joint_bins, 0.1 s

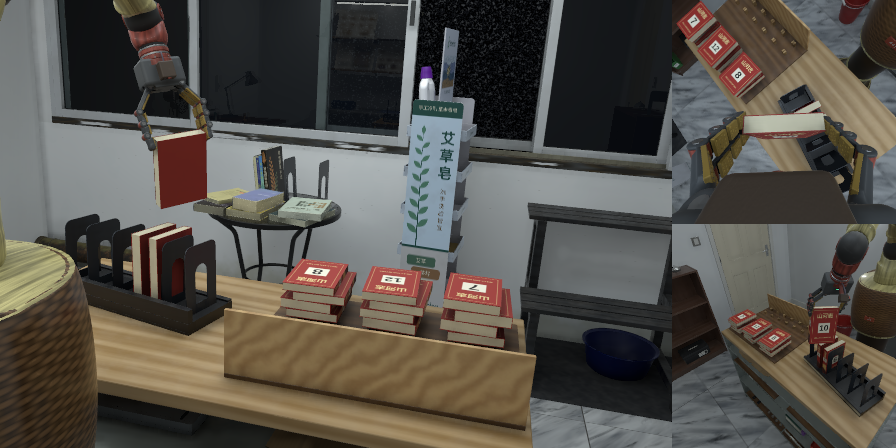R joints -4 35 3 83 -21 72 146, 663 -49 377, -18 -36 -92, -74 66 -11, 112. Torso joints 404. Base. Camera -595 -602 588, 95 15 -27, 17 -98 5

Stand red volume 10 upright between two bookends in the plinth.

119 130 128 126 124 133 124 198 128 128 128 128
